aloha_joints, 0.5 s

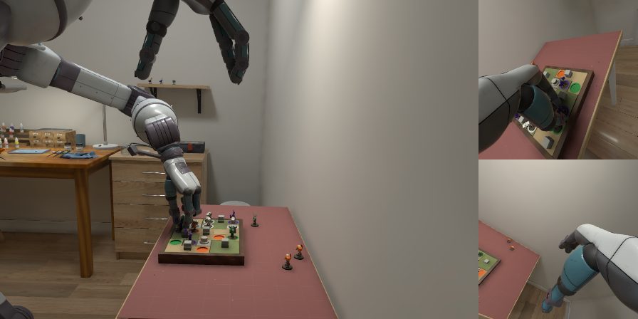R joints 83 43 -27 123 54 -114 45, 653 -234 1214, 0 0 -100, 100 0 0, 119, tips 21 -14 152, 30 130 154, 6 130 155. L joints 85 55 -85 123 46 -54 36, 585 104 836, -3 3 -100, -76 64 5, 8, tips 21 -38 153, 23 -78 155, 9 -54 91. Torso joints 474. Base. Camera 726 -764 1181, 1 98 -19, 100 -1 3
[1.476, 0.958, -1.492, 2.141, 0.798, -0.936, 0.632, 0.07, 0.021, -0.038, 0.153, 0.023, -0.078, 0.155, 0.009, -0.054, 0.091, 1.444, 0.755, -0.469, 2.148, 0.940, -1.992, 0.793, 1.00, 0.021, -0.014, 0.152, 0.030, 0.130, 0.154, 0.006, 0.130, 0.155, 0.474, 0.000, 0.000, 0.000]

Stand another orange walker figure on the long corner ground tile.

[1.480, 0.960, -1.489, 2.146, 0.806, -0.940, 0.631, 0.08, 0.021, -0.037, 0.153, 0.023, -0.079, 0.155, 0.009, -0.054, 0.092, 1.444, 0.755, -0.469, 2.148, 0.940, -1.992, 0.793, 1.00, 0.021, -0.014, 0.152, 0.030, 0.130, 0.154, 0.006, 0.130, 0.155, 0.474, 0.000, 0.000, 0.000]
